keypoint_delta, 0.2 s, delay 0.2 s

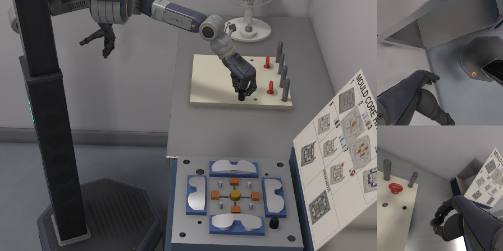R 190 974 1435, 0 100 0, 88 0 -47, 16, tips 14 31 124, 24 61 126, 6 62 125, -10 43 56, -22 42 51. L -355 1024 1783, -67 73 -13, -65 -66 -37, 96, tips 15 12 123, 21 -106 124, 4 -106 125, -13 -107 122, -28 -104 102. Base. Camera 1087, 1 62 79, 100 -1 0

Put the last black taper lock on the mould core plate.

R490491423519500498481499497t502518494i498491497m500492497r500500500l500500500 L500500500500500500500500500 B500500500
